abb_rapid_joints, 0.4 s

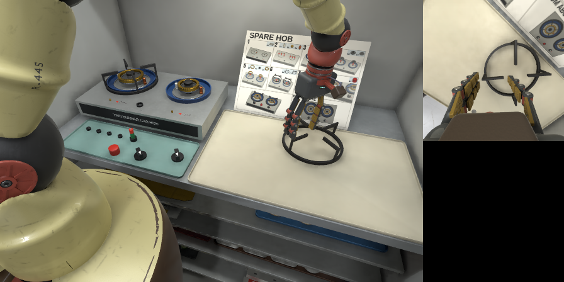R joints 41 30 30 74 1 45 -78, 528 -426 906, 0 1 -100, 59 -81 -1, 73. Torso joints 250. Base. Camera -120 -295 1381, 73 17 -66, 22 -98 -1
MoveAbsJ [40.9,30.4,30.2,74.0,1.0,45.3,-78.0], vmax, fine, tool0;
g_MoveTo 72.8;
Set_torso [250.5];
Set_base [0.0,0.0,0.0];

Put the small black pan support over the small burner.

MoveAbsJ [40.7,30.2,30.3,74.3,1.0,45.2,-77.7], vmax, fine, tool0;
Set_base [0.1,0.0,0.0];
